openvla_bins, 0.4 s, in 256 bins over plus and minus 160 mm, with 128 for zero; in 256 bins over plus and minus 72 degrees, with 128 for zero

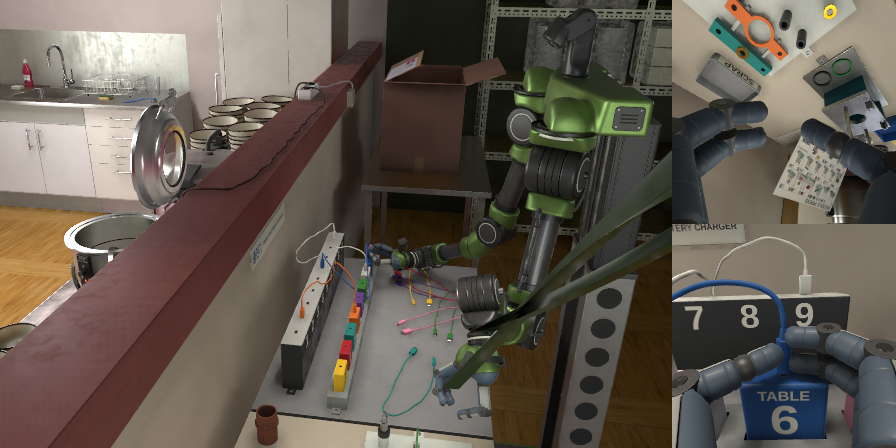R 117 104 2262, -97 -21 8, 17 -44 88, 2, tips 0 -9 126, 12 10 131, -12 10 131. L 226 364 1206, -40 89 22, 52 42 -75, 25, tips 0 22 129, 12 -20 131, -12 -20 131. Base. Camera 1097, 1 -92 -39

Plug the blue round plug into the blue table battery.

128 127 128 127 128 127 0 128 128 128 128 128 128 128 128 128 128 128 128 128 128 128 50 128 128 128 128 128 128 128 128 128 128 128 128
